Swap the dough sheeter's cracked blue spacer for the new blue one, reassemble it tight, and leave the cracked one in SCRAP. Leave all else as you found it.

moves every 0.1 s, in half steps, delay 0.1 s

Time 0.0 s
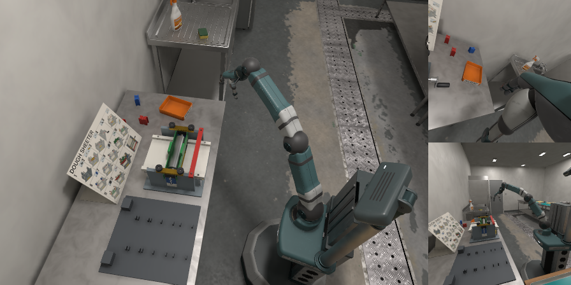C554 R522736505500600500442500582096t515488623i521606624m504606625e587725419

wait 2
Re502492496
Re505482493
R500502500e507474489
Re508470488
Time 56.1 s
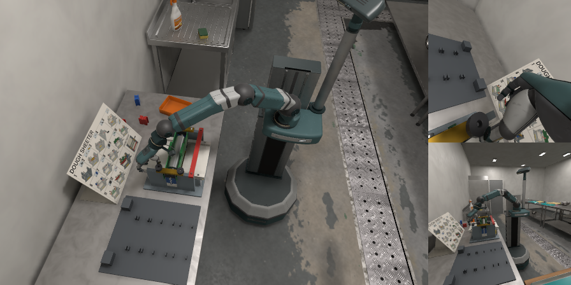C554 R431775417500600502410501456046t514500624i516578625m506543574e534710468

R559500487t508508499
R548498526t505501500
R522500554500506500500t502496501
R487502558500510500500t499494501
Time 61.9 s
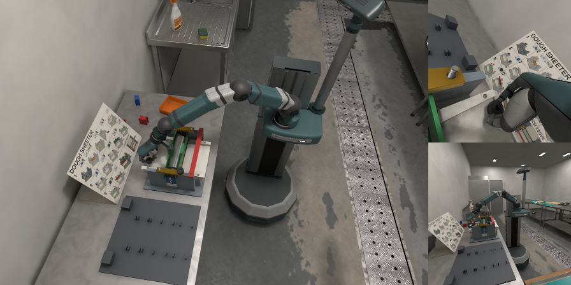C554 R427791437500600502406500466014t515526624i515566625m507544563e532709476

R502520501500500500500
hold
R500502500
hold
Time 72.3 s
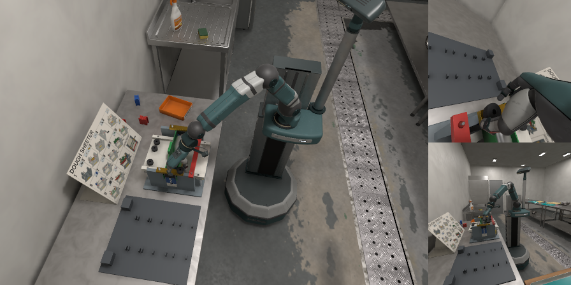C554 R463776414499600501415500448035t521511625i515578625m507544574e556687472

R473502453500496500500t499506500
R509500442500492500500t502505500
R539502458500490500500t506503501
R558504489t508497501
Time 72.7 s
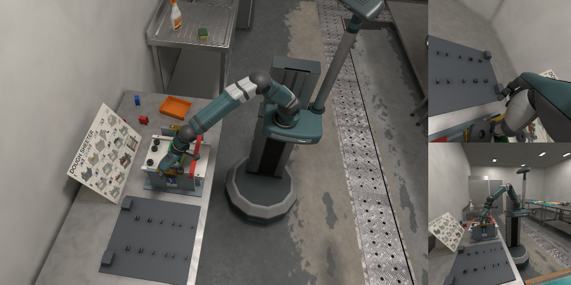C554 R457775407499600501416500446025t509521623i515578625m507544574e551693468

R553500529t505492501
R535496558499504502500t502493501
R518496552500506500500t500494500
R509498524t498497500
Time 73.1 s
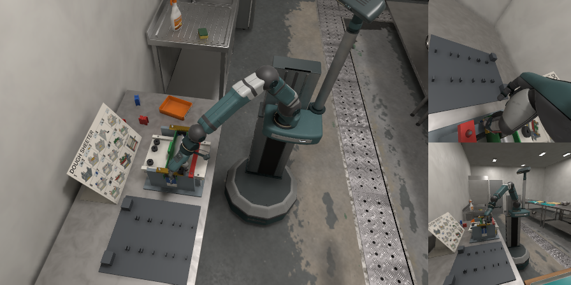C554 R467776411499600502417500445029t518517624i515578625m507544574e557687472

Rt498500500
Rt498502500i500499500
Rt498506500i500495500
hold
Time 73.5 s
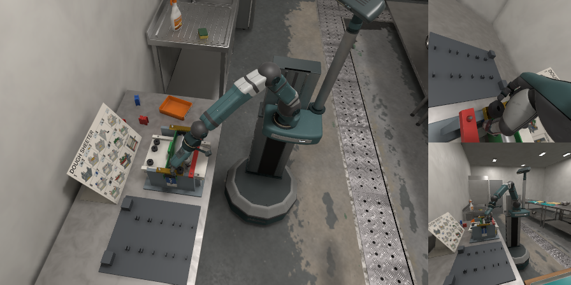C554 R468775414499600502416500446031t516515625i515578625m507544574e559685473

Rt499505500i500496500
Rt500504500i500496500
Rt500504500i500496500
Rt500504500i500496500
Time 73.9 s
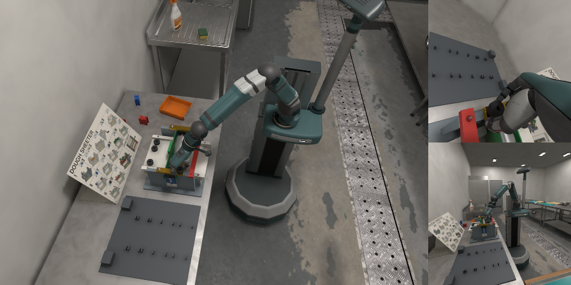C554 R468775414499600502416500446022t515521625i515573625m507544574e559685473

Rt500505500i500496500
Rt500505500i500496500
Rt500505500i500496500
Rt500502500i500499500
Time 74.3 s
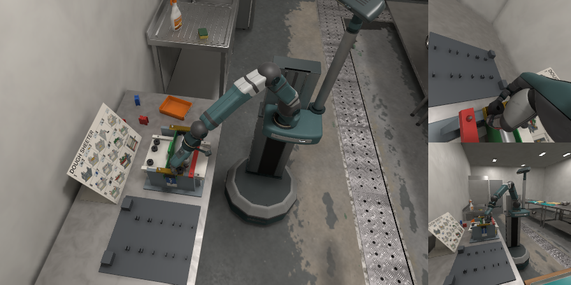C554 R468775414499600502416500446015t515526625i515568625m507544574e559685473

Rt501507498i501494498m500500499
Rt501513496i502488496m500500497
Rt501516495i502485495
Rt501515496m500500497
Ri501486497m500500497
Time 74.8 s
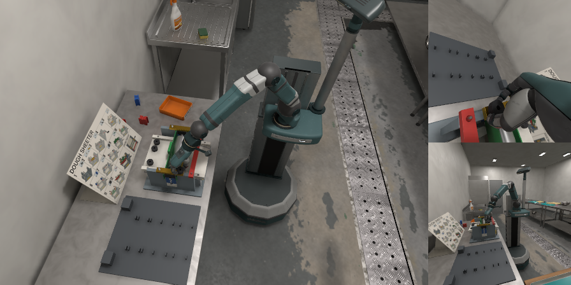C554 R468775414499600502416500446013t515527624i516567625m507544572e559685473

Rm500500497
Rm500500497
hold
Rm500500497
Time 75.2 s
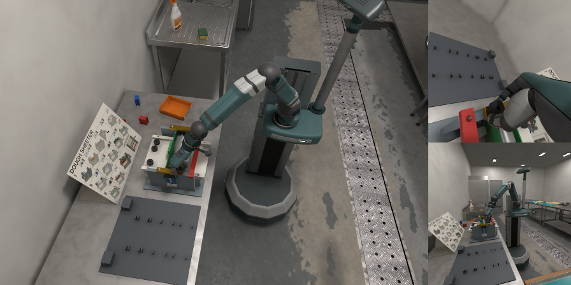C554 R468775414499600502416500446013t515527624i515567625m507544568e559685473

hold
hold
R499488502m500500497
R499474502
R497466503
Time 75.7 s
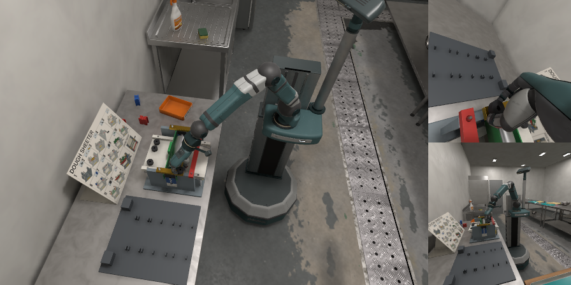C554 R468775414499600502416500446013t515527624i515567625m507544565e559685474

R492468507500502500500i503486496m500501499
R476482520500506500500
R455502536500510500500
R437518552500514500500
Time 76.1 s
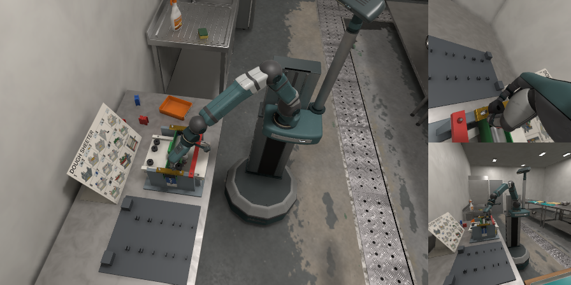C554 R466769416499600502415500448013t515527624i516567625m507544563e560684475

R425526563500516500500
R421526567500516500500
R420526569499516502500
R419526571499516502500
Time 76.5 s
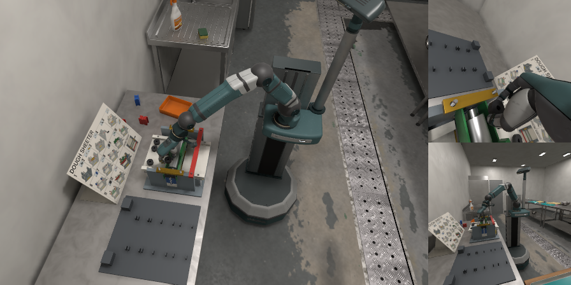C554 R451773428500600502410501457014t515527624i516567625m507545563e551689476

R420526569500516500500
R427536563500514500500
R437552555501510503500
R458558538501506503500
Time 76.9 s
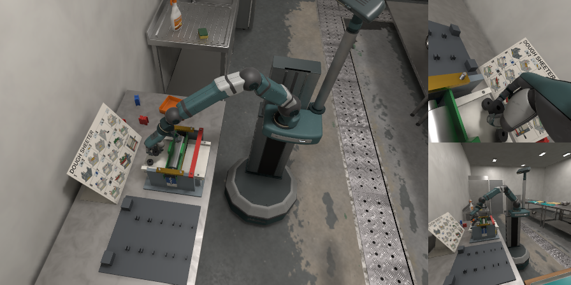C554 R435779441501600501405501468014t515527624i516567625m507545563e540698479

R478552519
R492536507500502500500
hold
hold
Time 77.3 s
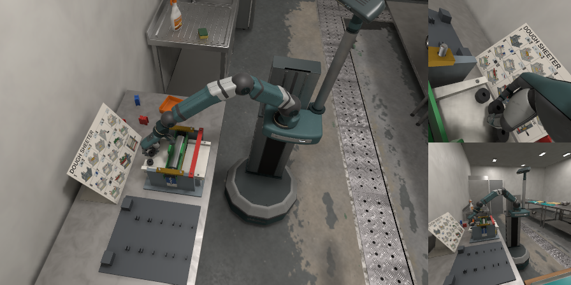C554 R429790446500600502404501471014t515527624i516567625m507545563e534704480

R502498501
hold
R502506501
R501518503
